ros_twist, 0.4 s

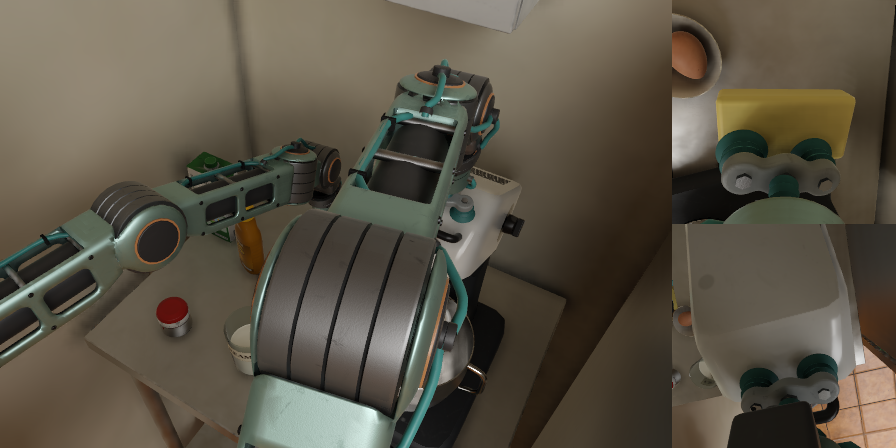R 661 -142 450, 27 -1 -96, 0 -100 1, 0. L 774 100 170, 21 -5 -98, 90 -38 21, 0. Camera 129 -287 967, 60 35 -72, 52 -86 1

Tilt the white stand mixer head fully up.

right_twist: {linear: {x: 0.138, y: 0.000, z: 0.075}, angular: {x: -0.01, y: 0.27, z: -0.01}}
right_gripper: {position: 0.000}
left_twist: {linear: {x: 0.000, y: 0.000, z: 0.000}, angular: {x: 0.00, y: 0.00, z: 0.00}}
left_gripper: {position: 0.000}
